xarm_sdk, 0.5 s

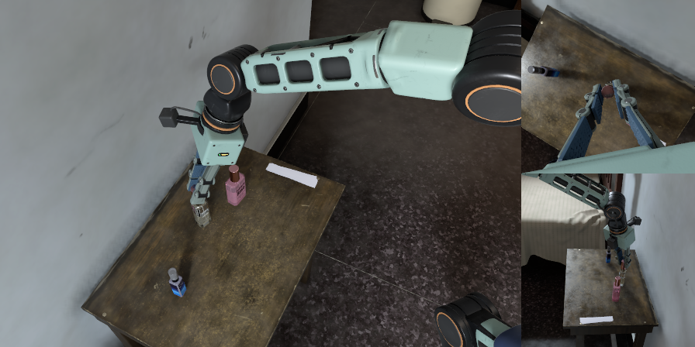R 491 605 629, 2 33 -94, 100 -2 1, 20. Camera -27 632 1350, 57 -17 -80, -31 -95 -2
arm.set_servo_cartesian([491.3, 604.8, 629.0, 179.1, -19.5, 89.4])
arm.set_gripper_position(124)

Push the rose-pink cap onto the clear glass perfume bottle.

arm.set_servo_cartesian([491.2, 604.6, 615.8, 179.1, -19.5, 89.4])
arm.set_gripper_position(0)
